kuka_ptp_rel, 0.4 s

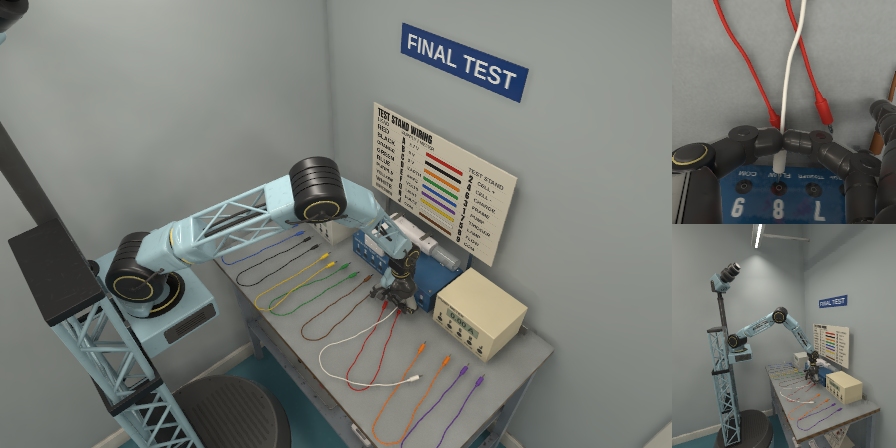R joints 39 60 19 94 -33 30 -91, 698 -304 30, 2 0 -100, 0 100 0, 0, tips 0 -13 158, 30 95 176, 0 7 160, -30 94 176. Torso joints 630. Camera -34 -910 1326, 45 56 -69, 76 -65 -4

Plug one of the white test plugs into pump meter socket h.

PTP_REL {A1 0.38, A2 -1.32, A3 0.54, A4 0.62, A5 0.33, A6 0.77, A7 -0.21}
